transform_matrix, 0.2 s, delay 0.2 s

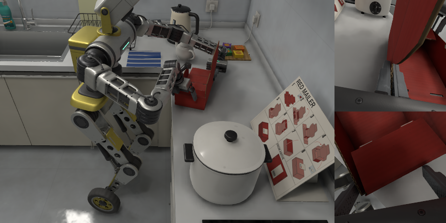R 382 35 70, 24 34 -91, 95 -29 14, 110. L 495 256 54, -6 -97 -24, -100 6 1, 3. Base. Camera 573 -1060 896, -18 74 -64, 97 26 2
right matrix: 0.216 0.947 0.237 0.382 0.893 -0.290 0.343 0.035 0.394 0.138 -0.909 0.070; gripper: 0.110
left matrix: -0.008 -0.998 -0.061 0.495 -0.242 0.061 -0.968 0.256 0.970 0.007 -0.242 0.054; gripper: 0.003
base: 0.000 0.000 0.000

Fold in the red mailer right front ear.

right matrix: 0.148 0.967 0.207 0.384 0.942 -0.202 0.268 0.047 0.301 0.155 -0.941 0.075
left matrix: -0.012 -0.996 -0.083 0.493 -0.272 0.083 -0.959 0.251 0.962 0.011 -0.272 0.048; gripper: 0.000
